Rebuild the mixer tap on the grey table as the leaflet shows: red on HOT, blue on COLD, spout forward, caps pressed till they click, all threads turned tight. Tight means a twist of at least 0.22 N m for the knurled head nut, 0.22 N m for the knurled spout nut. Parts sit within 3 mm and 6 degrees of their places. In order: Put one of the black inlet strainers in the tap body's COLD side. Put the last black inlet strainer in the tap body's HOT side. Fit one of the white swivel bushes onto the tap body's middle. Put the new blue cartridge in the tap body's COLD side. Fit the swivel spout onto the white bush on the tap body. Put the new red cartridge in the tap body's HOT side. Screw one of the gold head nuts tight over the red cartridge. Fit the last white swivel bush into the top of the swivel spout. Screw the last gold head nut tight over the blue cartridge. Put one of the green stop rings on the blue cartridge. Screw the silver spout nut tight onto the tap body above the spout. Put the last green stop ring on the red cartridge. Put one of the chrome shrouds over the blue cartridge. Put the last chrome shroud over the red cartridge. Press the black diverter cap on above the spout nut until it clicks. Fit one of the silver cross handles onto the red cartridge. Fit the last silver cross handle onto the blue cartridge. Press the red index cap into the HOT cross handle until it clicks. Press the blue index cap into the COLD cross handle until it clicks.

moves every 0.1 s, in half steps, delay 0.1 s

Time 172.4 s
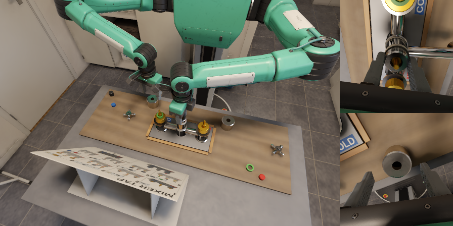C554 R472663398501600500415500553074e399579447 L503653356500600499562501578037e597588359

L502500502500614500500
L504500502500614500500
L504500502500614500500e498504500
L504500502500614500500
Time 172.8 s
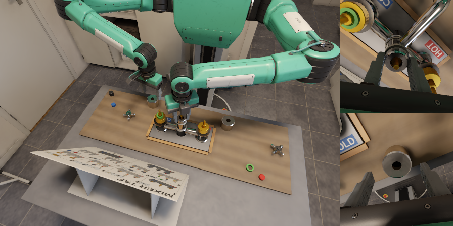C554 R472663398501600500415501553074e399579447 L503653356499600499600500491037e597589359

L504500502500614500500
L504500502500614500500
L504500502500614500500
L504500502500598500500
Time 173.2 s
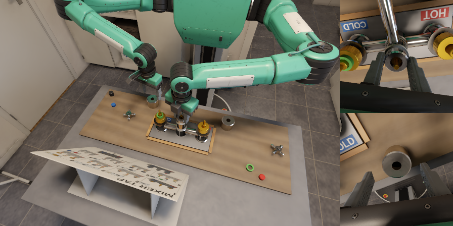C554 R472663398501600500415501553074e399579447 L503653356500600499565500424037e597591359

L504500502500552500500
hold
hold
L504500502500500500513
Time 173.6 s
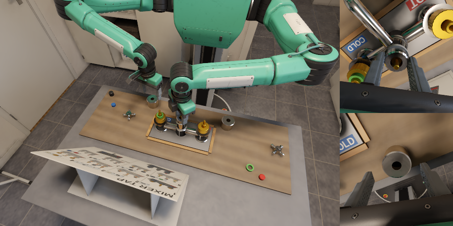C554 R472663398501600500415501553074e399579447 L503653356500600499546500411037e597591359

hold
hold
hold
L502496500500496500500
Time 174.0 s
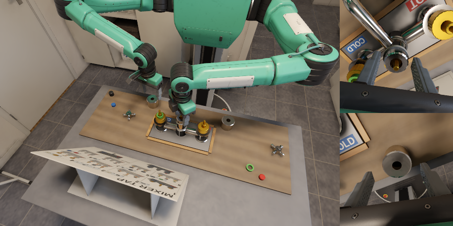C554 R472663398501600500415500553074e399579447 L504653356500600500546500411050e597592359

L502496500500460500500
L502498502500414500500e494490501
L502500502500390500500
L502498502500386500500
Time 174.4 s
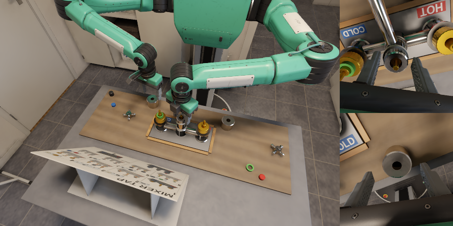C554 R472663398501600500415500553074e399580447 L503654356500600500586500449050e597590359

L502496502500386500500
L502498502500386500500
L502498500500386500500
L504498500500386500500
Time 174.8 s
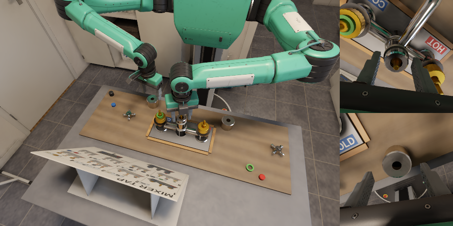C554 R472663398501600500415500553074e399580447 L503653356500600500594500533050e597589359

L504498502498386500500
L502498502498386500500e494488501
L500498502500386500500
L502498502500386502500
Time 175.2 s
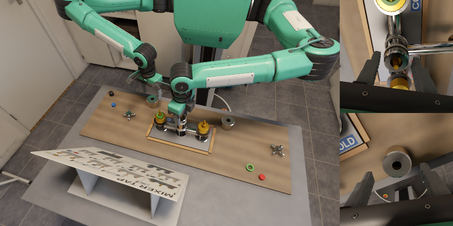C554 R472663398501600500415501553074e399579447 L503653356500600499534500594050e596587359

L504500502500386500500
L502498500500386500500
L502498502498386500500
L502498502498386500500
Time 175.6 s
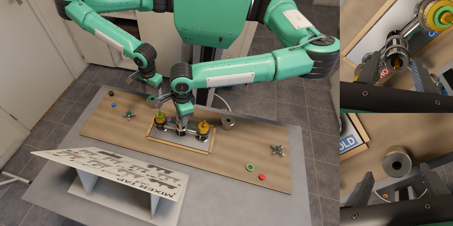C554 R472663398501600500415500553074e399579447 L504653356500600499449501586050e596585359

L502498502500386500500e496488502
L502498502500386500500
L502498500500386500500
L502498500500386500500
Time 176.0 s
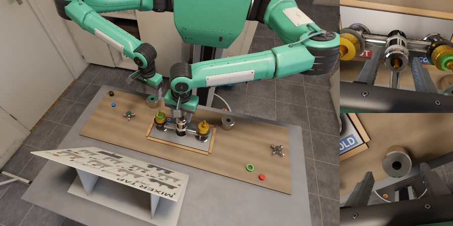C554 R472663398501600500415501553074e399579447 L503653356500600500401500516050e596583360

L502498502500386500500
L502498502498390500460e494484503
L504498502498426500460
L502496502500470500461
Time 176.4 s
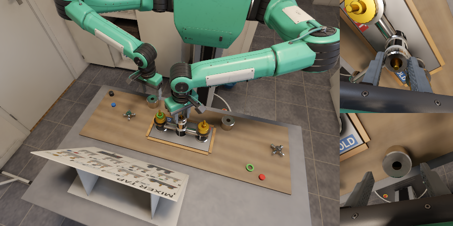C554 R472663398501600500415500553074e399579447 L503653356500600499417500444037e595580360

hold
L502496502500504500500
L502496502500540500500
L502498502500586500500
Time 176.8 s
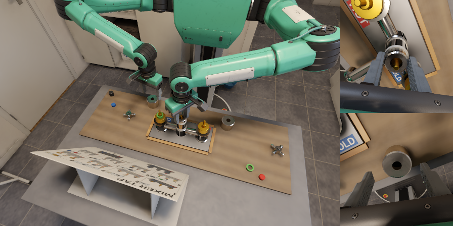C554 R472663398501600500415500553074e399579447 L503653356500600499412500453037e595580360

L504498502500610500500
L504498502502614500500
L504498502502614500500
L504498502500614500500e500512498
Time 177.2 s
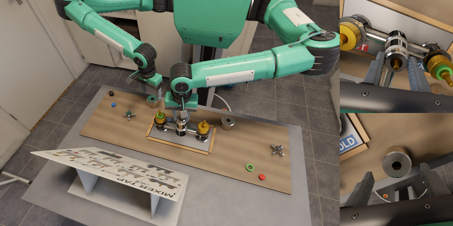C554 R472663398501600500415501553074e399579447 L503653356500600499407500536037e596584359

L504498502500614500500
L504498502500614500500
L504498502500614500500
L504498502500614500500
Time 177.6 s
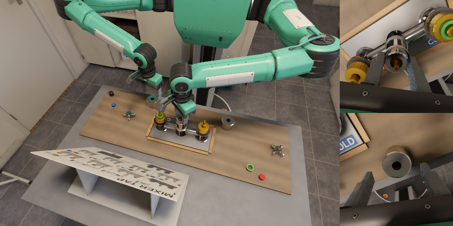C554 R472663398501600500415501553074e399579447 L503654356500600499468501595037e596586359

L504498502500614500500e498506500
L504498502500614500500
L504498502500614500500
L504498502500614500500
